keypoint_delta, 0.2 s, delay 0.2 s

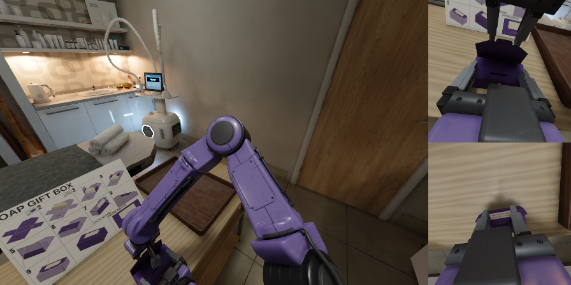R -250 604 300, -24 95 18, 58 0 81, 46. L -195 643 258, -77 31 55, 58 0 81, 94. Base. Camera 709, 0 49 87, 100 0 0

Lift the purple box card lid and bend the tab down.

R478530515423445554423446554 L498503501502503499502502499 B500500500
